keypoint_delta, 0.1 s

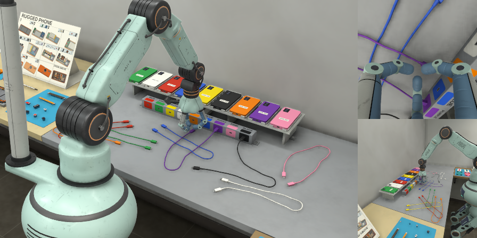R 42 991 1531, -1 100 -1, 64 1 77, 16, tips 0 -16 133, 14 8 133, -14 8 133. Base. Camera 1019, 0 53 85, 100 0 0

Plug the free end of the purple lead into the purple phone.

R496524500496501497503501504t500500500i500500500m500500500
